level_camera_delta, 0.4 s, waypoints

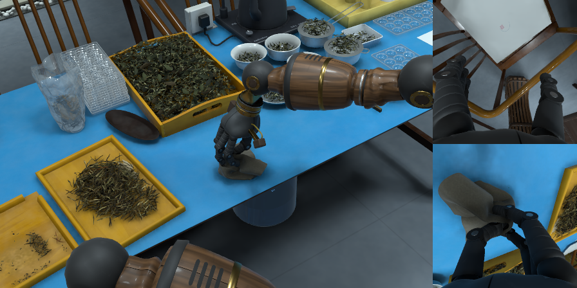R -33 867 942, -34 94 -6, -82 -33 -48, 0, tips 0 -2 143, 23 -11 139, 0 15 149, -23 -11 139. L -173 733 360, 0 100 0, 25 0 97, 126, tips 0 76 145, 23 -74 147, 0 -74 147, -23 -74 147. Camera 908, -5 66 75, 100 7 0

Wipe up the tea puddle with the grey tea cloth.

R479502470500500500500t500526481i500499499m500471488r500498499 L500500500
